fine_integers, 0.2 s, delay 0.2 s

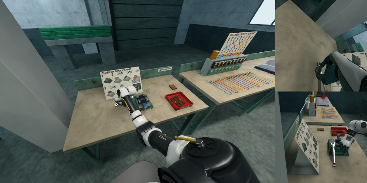R 623 -220 940, 18 -16 -97, 66 75 0, 5, tips 15 32 124, 15 61 126, 7 44 66, -10 41 58, -21 40 53. Base. Camera 64 -48 1568, 64 -41 -65, -53 -85 0
62313,-22026,94001,10215,27247,-1250,546,1516,3209,12444,1543,6070,12551,657,4440,6621,-994,4071,5809,-2145,4030,5304,0,0,0

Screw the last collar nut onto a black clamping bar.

59855,-25778,102439,7848,28026,-930,0,1619,4796,11952,1835,4527,12053,657,4440,6321,-1003,4111,5651,-2145,4130,5104,0,14,-1
